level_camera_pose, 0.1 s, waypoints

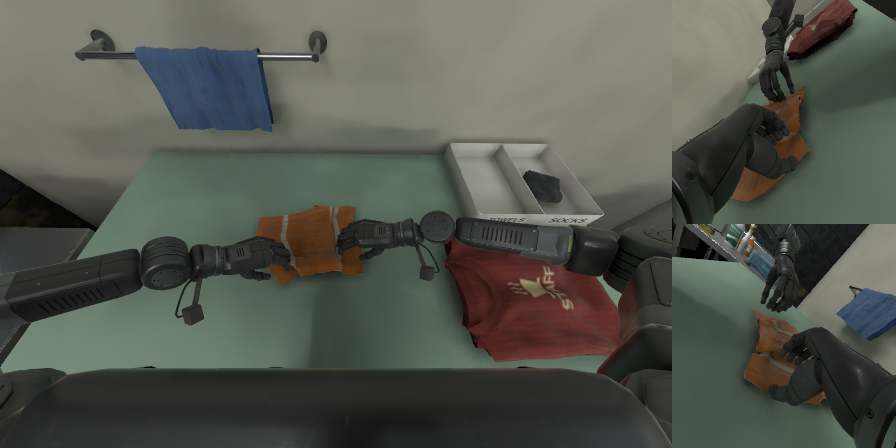R 45 546 266, -42 91 5, -90 -42 11, 48, tips 15 15 124, 21 78 125, 4 78 125, -13 78 122, -28 80 109. L -147 521 206, 25 96 10, -88 27 -40, 35, tips 15 -22 125, 21 -72 125, 4 -72 125, -13 -72 122, -28 -75 110. Base. Head 0 54. Camera 576, 0 83 55, 100 0 0
R511636317458591505410458511048t500500500i500500500m500500500r500500500l500500500 L463630301525596510412527460035t500500500i500500500m500500500r500500500l500500500 B500500500 E500500

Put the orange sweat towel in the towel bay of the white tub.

R511637316458591504410458511050t499498500 L464632304516598508416518449036t500499500m500499500 E496497
